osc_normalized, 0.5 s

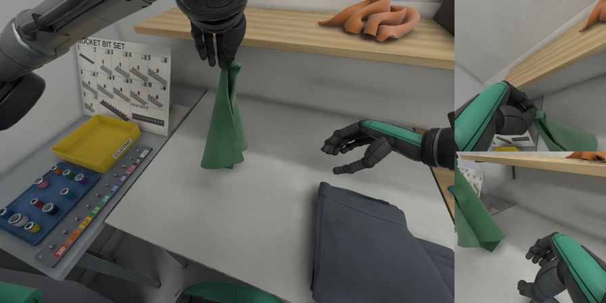R 410 -175 983, -6 57 -82, 98 17 4, 40, tips 15 19 124, 21 74 126, 4 74 125, -12 75 122, -27 77 109. L 468 59 1150, 34 6 -94, -92 -16 -35, 0, tips 19 -55 118, 21 -62 128, 5 -43 120, -13 -47 121, -27 -49 109. Base. Head 8 42. Camera 137 11 1292, 65 10 -76, 14 -99 -2

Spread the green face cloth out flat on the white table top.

[0.004, 0.001, 0.262, 0.000, -0.002, 0.000, 0.17, 0.000, 0.000, 0.000, 0.000, 0.000, 0.000, 0.000, 0.000, 0.000, 0.000, 0.000, 0.000, 0.000, 0.000, 0.000, 0.005, -0.001, 0.264, 0.000, 0.000, 0.000, 1.00, 0.000, 0.000, 0.000, 0.000, 0.000, 0.000, 0.000, 0.000, 0.000, 0.000, 0.000, 0.000, 0.000, 0.000, 0.000, 0.000, 0.000, 0.000, 0.000, 0.000]
